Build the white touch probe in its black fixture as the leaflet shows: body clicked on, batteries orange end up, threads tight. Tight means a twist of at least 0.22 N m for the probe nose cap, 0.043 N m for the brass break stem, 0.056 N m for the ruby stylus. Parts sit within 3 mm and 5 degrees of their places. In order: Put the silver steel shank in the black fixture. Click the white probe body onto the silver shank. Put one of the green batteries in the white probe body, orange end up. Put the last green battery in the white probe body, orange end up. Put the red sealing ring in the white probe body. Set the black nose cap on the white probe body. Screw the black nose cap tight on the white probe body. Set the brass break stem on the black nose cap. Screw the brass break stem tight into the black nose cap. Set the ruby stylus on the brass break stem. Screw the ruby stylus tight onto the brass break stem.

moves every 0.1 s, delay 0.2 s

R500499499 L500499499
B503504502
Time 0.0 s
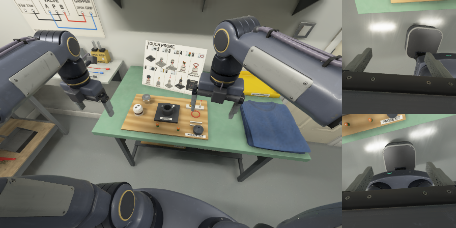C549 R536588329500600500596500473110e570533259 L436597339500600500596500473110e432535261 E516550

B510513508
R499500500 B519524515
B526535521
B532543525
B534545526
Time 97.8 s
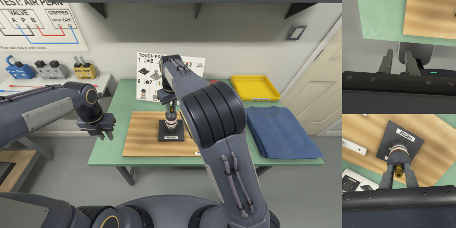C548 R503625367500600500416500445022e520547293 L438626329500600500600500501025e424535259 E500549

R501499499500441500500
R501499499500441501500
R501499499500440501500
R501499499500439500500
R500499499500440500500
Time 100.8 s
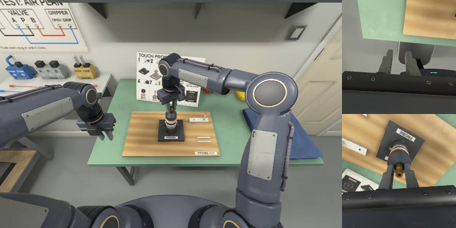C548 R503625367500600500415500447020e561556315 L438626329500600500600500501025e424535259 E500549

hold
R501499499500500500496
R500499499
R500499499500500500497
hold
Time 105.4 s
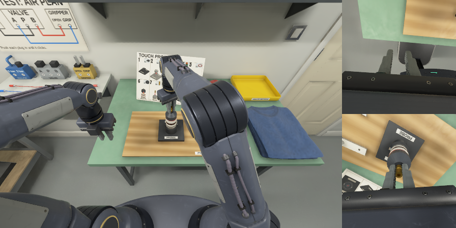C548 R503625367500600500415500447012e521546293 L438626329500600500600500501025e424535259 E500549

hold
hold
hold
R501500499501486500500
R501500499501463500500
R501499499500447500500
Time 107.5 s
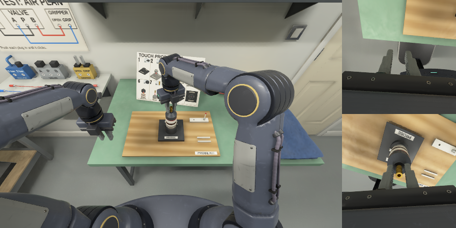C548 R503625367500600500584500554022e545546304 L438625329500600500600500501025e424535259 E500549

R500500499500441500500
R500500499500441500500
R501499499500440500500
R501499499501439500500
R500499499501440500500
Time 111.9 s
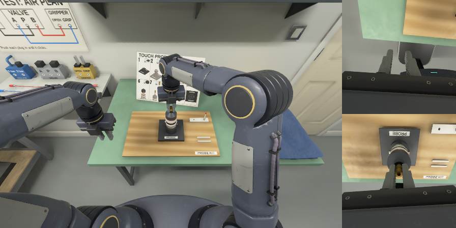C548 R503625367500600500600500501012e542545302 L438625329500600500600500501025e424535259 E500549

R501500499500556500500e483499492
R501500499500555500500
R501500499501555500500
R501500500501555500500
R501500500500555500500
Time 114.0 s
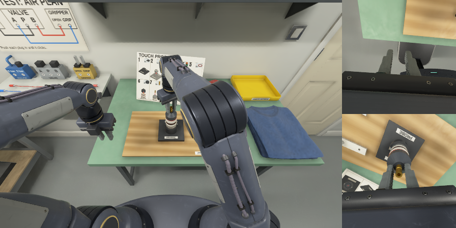C548 R503625367500600500415500448022e521546293 L438625329500600500600500501025e424535259 E500549

R501499499500453500500
R501499499500442500500
R501499499500441500500
R501499499500441500500
R501499499500440501500
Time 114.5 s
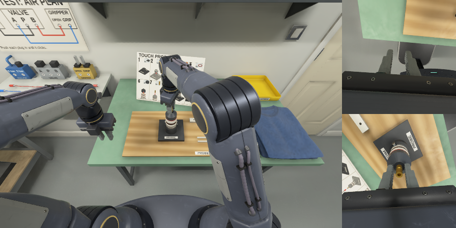C548 R503625367501600500468500405022e526545295 L438625329500600500600500501025e424535259 E500549

R501499499500439501500
R501499499500439500500
R501499498500440500500
R501499499500441500500
R501499499500440500500
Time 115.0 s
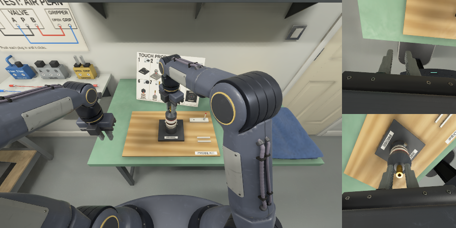C548 R503625367500600500572500430022e535544299 L438625329500600500600500501025e424535259 E500549

R500500499500441500500
R500500499500441500500
R501499499500440500500
R501499499500439500500
R501499499500440500500
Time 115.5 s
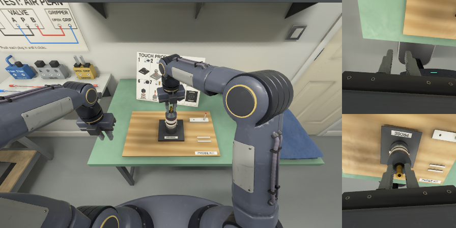C548 R503625367500600500594500534022e543545303 L438625329500600500600500501025e424535259 E500549

R501499499500441500500
R501499499500440500500
R500500499500441500500
R500500499500441500500
R501500499500440500500
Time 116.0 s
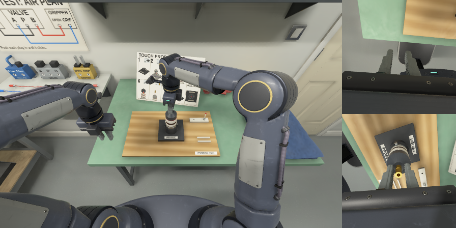C548 R503625367500600500510500600022e550548307 L438625329500600500600500501025e424535259 E500549

R501499499500441500500
R501499498500440500500
R501500499500440500500
R501500499500439500500
R500499499500440501500
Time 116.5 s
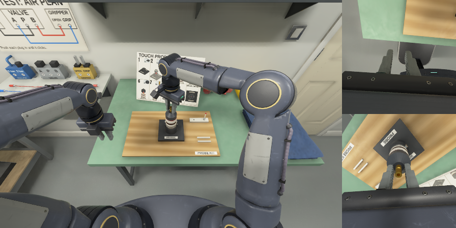C548 R503625367500600500415501552022e556551311 L438625329500600500600500501025e424535259 E500549

R501499499500441500500
R501500499500444500493
R500500499500464500500
hold
hold
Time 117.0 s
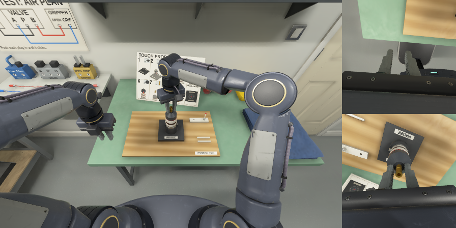C548 R503625367500600500413500451022e561555315 L438625329500600500600500501025e424535259 E500549

R501499499500500500494
hold
R501499499500500500495
hold
hold
R501499499500500500504
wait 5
R501499499500523500500
R501499499500546500500
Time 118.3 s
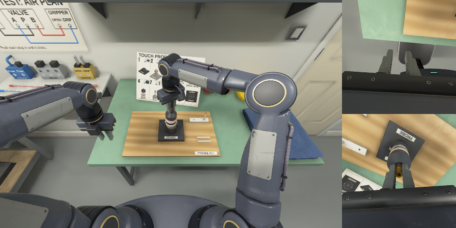C548 R503625367501600500415500447012e561556315 L438625329500600500600500501025e424535259 E500549

R500499499500556500500
R500499499501555500500
R500499499501554500500
R500499499500555500500
R500499499500556500500
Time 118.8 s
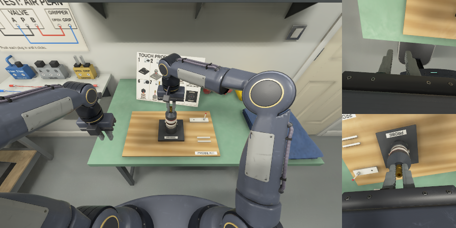C548 R503625367500600500402500520012e558553313 L438625329500600500600500501025e424535259 E500549

R500499499500555500500
R500499499500555500500
R500499499500555500500
R500499499500556500500
R500500499500555500500
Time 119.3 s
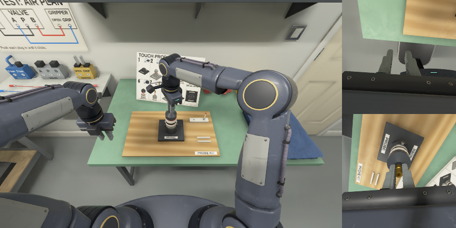C548 R503625367500600499466500594012e553549309 L438625329500600500600500501025e424535259 E500549

R500500499500555500500
R500500499500556500500
R500500499500556500500e485495492
R500500499500555500500
R500500499500555500500
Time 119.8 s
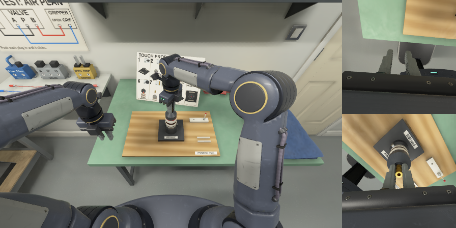C548 R503625367500600500564500577012e547547305 L438625329500600500600500501025e424535259 E500549

R501500500500555500500
R501500500500556500500
R501500499500555500500
R501500499501555500500
R501500499501556500500
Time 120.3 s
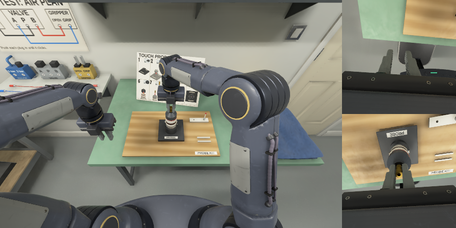C548 R503626367500600500599500484012e540545301 L438626329500600500600500501025e424535259 E500549

R501500500500555500500
R501500500500555500500
R501500499500555500500
R501500499501556500500
R501500499500556500500
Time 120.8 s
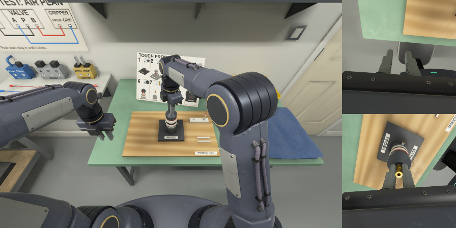C548 R503626367500600500537500407012e532545298 L438626329500600500600500501025e424535259 E500549

R501500499500553500500
R501500499500548500500
R501500499500540500500
R501500499500530500500
R501499499500521500500
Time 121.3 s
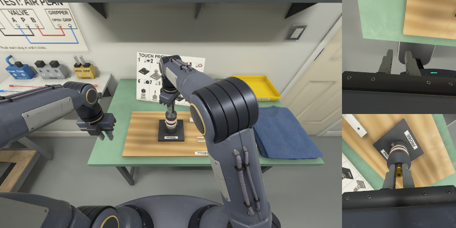C548 R503626367500600500442500418012e524546295 L438626329500600500600500501025e424535259 E500549

R501499499500511500500
R501499499500504500500
hold
hold
R501499499500500500514
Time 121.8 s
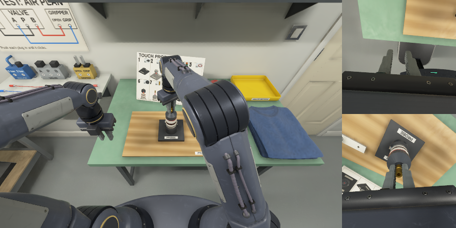C548 R503626367500600500418500442012e522546294 L438626329500600500600500501025e424535259 E500549

R501499499500500500512
hold
hold
hold
hold
hold
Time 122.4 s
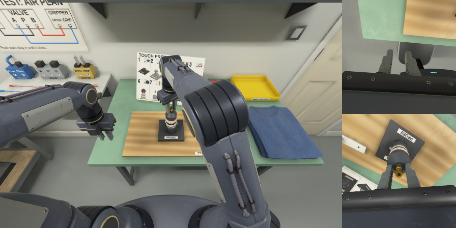C548 R503626367500600500418500442024e522546294 L438626329500600500600500501025e424535259 E500549

hold
R501489499
R502476499501498500500
R508466501501491500500
R516465504500481500500
R525480508500466500500
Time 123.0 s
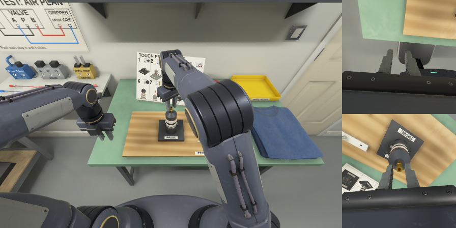C548 R504619367500600500420500440024e523545293 L438626329500600500600500501025e424535259 E500549

R531499510500454500504
R532512510499448500500
R531517510499446500500
R529519509500447500500
R529521509501447501500
